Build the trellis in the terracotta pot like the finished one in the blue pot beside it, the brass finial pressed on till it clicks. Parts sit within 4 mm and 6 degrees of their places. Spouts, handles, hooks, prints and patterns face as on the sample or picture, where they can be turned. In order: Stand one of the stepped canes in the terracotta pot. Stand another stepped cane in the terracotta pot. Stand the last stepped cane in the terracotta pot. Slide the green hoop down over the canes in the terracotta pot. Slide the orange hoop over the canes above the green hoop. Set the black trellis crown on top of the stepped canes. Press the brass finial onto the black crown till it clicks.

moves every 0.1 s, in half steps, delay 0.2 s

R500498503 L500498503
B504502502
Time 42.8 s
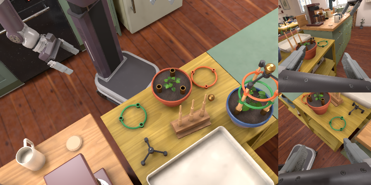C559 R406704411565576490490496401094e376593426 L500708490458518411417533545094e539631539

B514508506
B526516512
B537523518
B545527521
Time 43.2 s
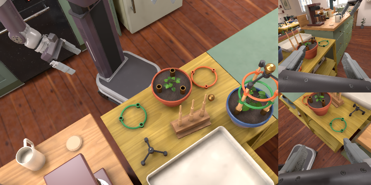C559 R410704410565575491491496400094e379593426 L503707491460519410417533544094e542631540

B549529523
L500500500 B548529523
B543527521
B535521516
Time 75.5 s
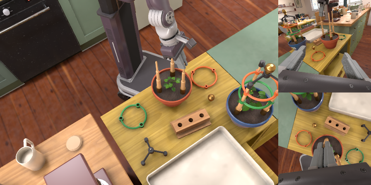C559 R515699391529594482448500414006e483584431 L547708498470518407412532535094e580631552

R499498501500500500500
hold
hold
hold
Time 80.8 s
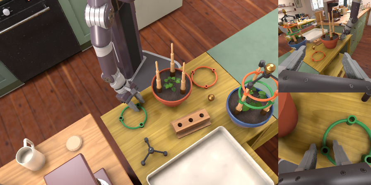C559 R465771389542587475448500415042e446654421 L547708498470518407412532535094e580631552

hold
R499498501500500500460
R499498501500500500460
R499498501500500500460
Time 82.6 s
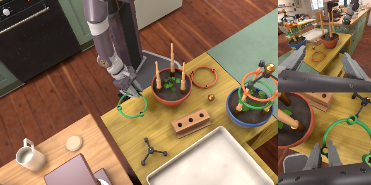C559 R469741390542588476451500413020e449624424 L547708498469518407412532535094e580631552

R514392508501492499500
R516394510501492499500
R516392510501492499500
R516396513501492499500
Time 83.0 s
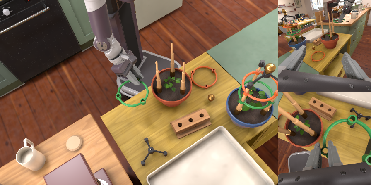C559 R472717392543587478455499411020e451603430 L547708498470518407412532535094e580631552

R521402515501494499500
R533418521501494499500
R543434528501492499500
R556454535501492499500
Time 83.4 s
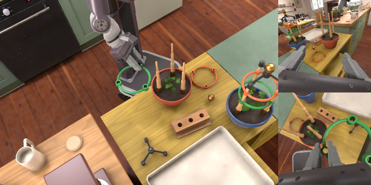C559 R476695395544587480459499409020e455584440 L547708498470518407412532535094e580631552

R567470540500494500500
R577488547500494500500
R586500553501494499500
R580504550500494497500
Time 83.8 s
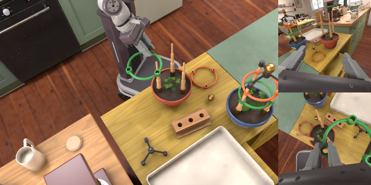C559 R488685401545588482463499407020e461576449 L547708498470518407412532535094e580631552

R567504543500494497500
R547504532
R529502519
R513498510
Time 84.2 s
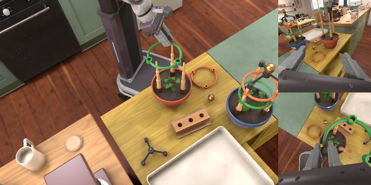C559 R505686411545588484467499406020e467576455 L547708498470518407412532535094e580631552

hold
R497498500500498500500
hold
hold
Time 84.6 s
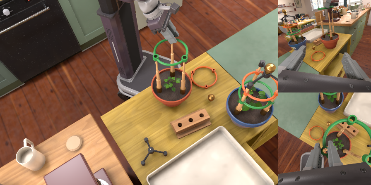C559 R509686414546587484468500405020e468577456 L547708498470518407412532535094e580631552

R499500501
R499502504
R499506504
R497508503e501506496
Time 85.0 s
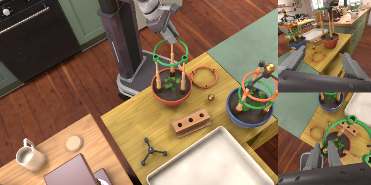C559 R509686414546588485468500405020e469577455 L547708498470518407412532535094e580631552

R497506503e501504493
R497508503e501504493
R497508506e503506494
R497508503e501504493
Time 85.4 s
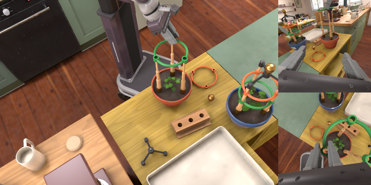C559 R509688414546587485469500405020e469578455 L547708498470518407412532535094e580631552

R497508503e503506491
R499508501e503506491
R499508501e503506491
R497508500e504504490
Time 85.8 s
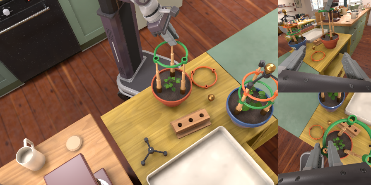C559 R509690415546588485469500405020e470579453 L547708498470518407412532535094e580631552

R497508500e504504490
R497508500e503506491
R499508501e504506493
Re501504496
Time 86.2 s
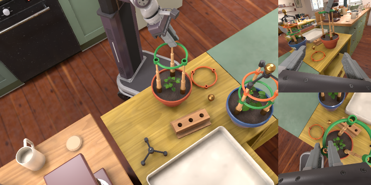C559 R509693415546588485469500405020e471580451 L547708498470518407412532535094e580631552

hold
R496498501
hold
R499500501
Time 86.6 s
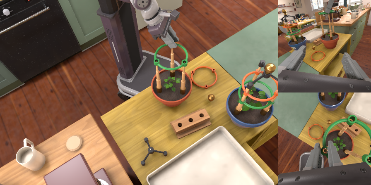C559 R509694415546588485469500405020e471581450 L547708498470518407412532535094e580631552

R499508501
R499520501e505514486
R497534500499502499500e511522477
R497542500
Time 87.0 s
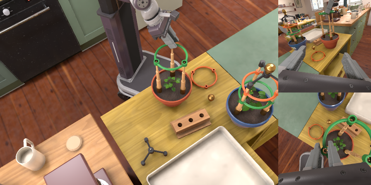C559 R509695415546588485469500405020e471582450 L547708498470518407412532535094e580631552

R497546500
R497546503
R497546503
R497546503
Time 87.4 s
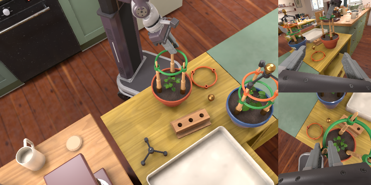C559 R509704414546587485468500405020e473589445 L547708498470518407412532535094e580631552

R497548500
R497544500
R499538501
R497530503
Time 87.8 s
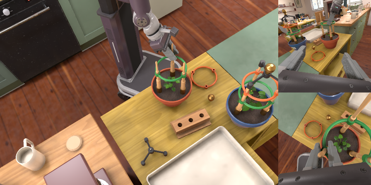C559 R509715415546587485468500405020e475598441 L547708498470518407412532535094e580631552

R497520503
R497512500
hold
hold
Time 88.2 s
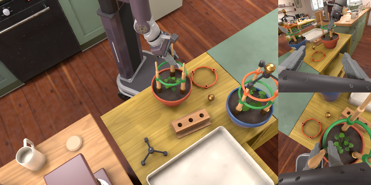C559 R509722415546587485468500405020e475605439 L547708498470518407412532535094e580631552

hold
R499500501500500500517
hold
hold
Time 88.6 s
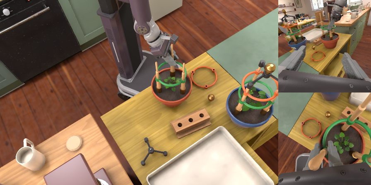C559 R509723415546587485468500405020e476606439 L547708498470518407412532535094e580631552

hold
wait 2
R493488502
R487476504
R479462507
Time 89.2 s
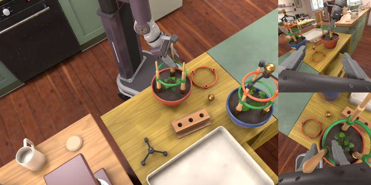C559 R509723415546587485468500405037e476606439 L547708498470518407412532535094e580631552

R477450509
R492448503500502500500
R513454496500504500500
R546460484500506500500
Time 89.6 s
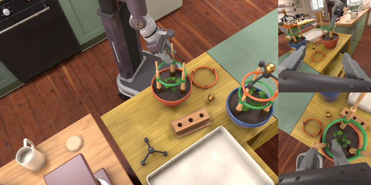C559 R505715416546587484468500405037e472598442 L547708498469518407412532535094e580631552

R573466476500510500500
R590470470501512499500
R596470468501512499500
R596470468500512500500
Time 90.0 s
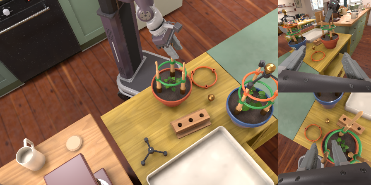C559 R514707413545587481463499407037e477592445 L547708498470518406412532535094e580631552

R596470468500512500500
R592476472500514497500
R586484478500514497500
R572498489499512499500
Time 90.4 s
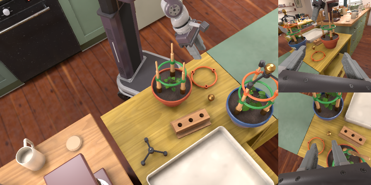C559 R535701405542588478454500411037e489590443 L547708498470518406412532535094e580631552

R558514501500512500500
R540534516501514499500
R526552531500514497500
R509570545499512499500
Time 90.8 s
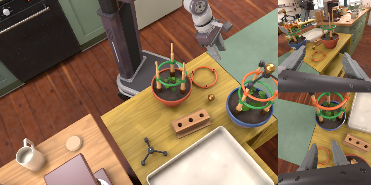C559 R551701402540588474445500416037e499593443 L547708498470518406412532535094e580631552

R498580554499512499500
R494570550500510500500
R492558540500508500500
R492554534500508500500
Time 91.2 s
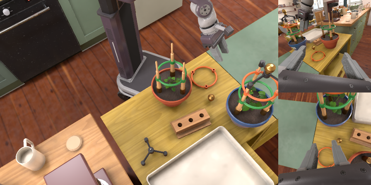C559 R556715410538587469437500422037e498611452 L547708498470518407412532535094e580631552

R492560540500508500500
R492570548501510499500
R494578552501512499500
R494584555501514499500
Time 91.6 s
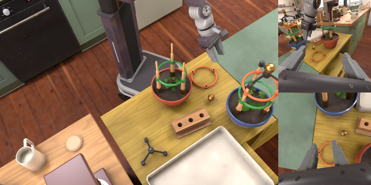C559 R555729418535588467432499426037e499622457 L547708498470518407412532535094e580631552

R492584557500514500500
R494574550499510499500e540552522
R495558540500508497500
R496540527501506499500
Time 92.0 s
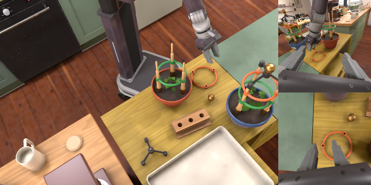C559 R555747430532588464426499433037e505636462 L547708498470518406412532535094e580631552

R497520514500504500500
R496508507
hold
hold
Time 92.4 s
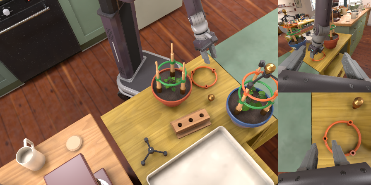C559 R554756436531587462423499437037e510642466 L547708498470518406412532535094e580631552

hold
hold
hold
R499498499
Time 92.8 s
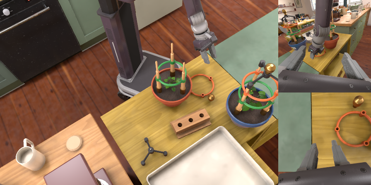C559 R554757437531587462423500437037e510643466 L547708498470518406412532535094e580631552

hold
R499498499
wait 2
R493496482
R487494462501502499500
R479494444
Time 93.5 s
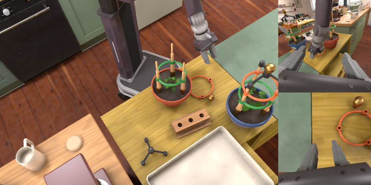C559 R554757436531587462423499437037e510643466 L547708498470518406412532535094e580631552

R475494434500502500500
R479492447e492496468
R487494468e501496479
R493498485
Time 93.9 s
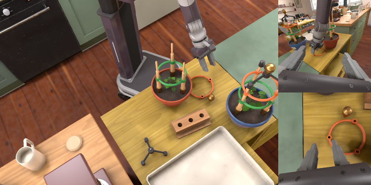C559 R550756424531587462422500438037e506643459 L547708498470518407412532535094e580631552

hold
hold
hold
R503512497
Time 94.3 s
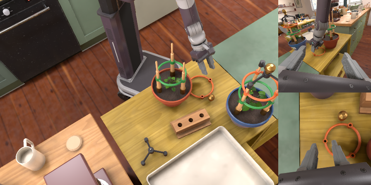C559 R549755421530587462422500438037e505642456 L547708498470518406412532535094e580631552

R507526490
R511540486
R514548483
R511544483
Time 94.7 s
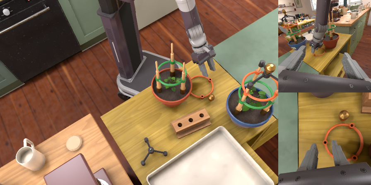C559 R551759419530587462422500438037e506645455 L547708498470518406412532535094e580631552

R508536486
R507524490
R503512494
R501504499
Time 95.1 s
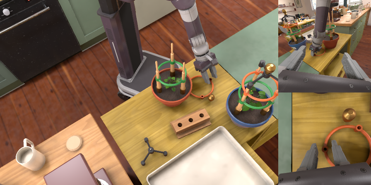C559 R553769416530588462422500438037e509655452 L547708498470518407412532535094e580631552

R500500500
hold
R497498500500502500463
hold
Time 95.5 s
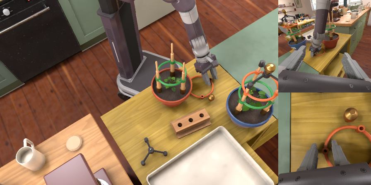C559 R554770415530587462422500438037e509658452 L547708498470518407412532535094e580631552

hold
hold
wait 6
R502492507
R507482515
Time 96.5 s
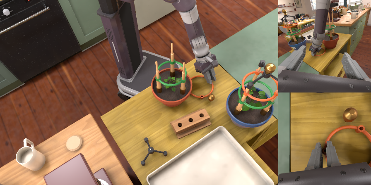C559 R554770415530587462421500438015e510657452 L547708498470518407412532535094e580631552

R514468522
R519454527500502500500
R523438519500506500500
R523424505500512500500
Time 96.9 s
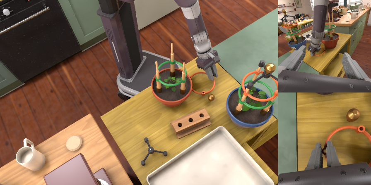C559 R556765419530587462421500439015e511654454 L547708498470518407412532535094e580631552

R520412488500520500500
R518400479501526501500
R518394473501528501500
R517394471500528500500
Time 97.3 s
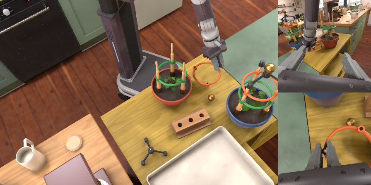C559 R561748419526587458415500448015e517638455 L547708498469518406412532535094e580631552

R517392471500528500500
R517392471499528501500
R517394471499528501500
R517392471500528500500
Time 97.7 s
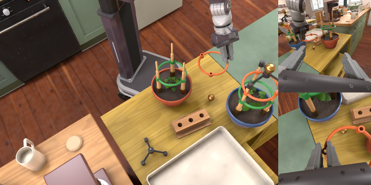C559 R565725413517587454406501467015e522618453 L547708498470518406412532535094e580631552

R515394473501528501500
R512396473501528501500
R501406473500528500500
R487418473500528500500
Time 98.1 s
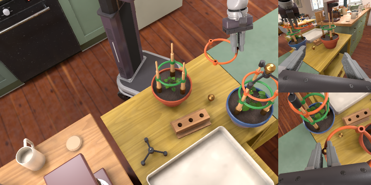C559 R569702407506588452401500487015e522602453 L547708498470518406412532535094e580631552

R467436474499528501500
R446454472499528501500
R425472471500528500500
R405488472500528500500
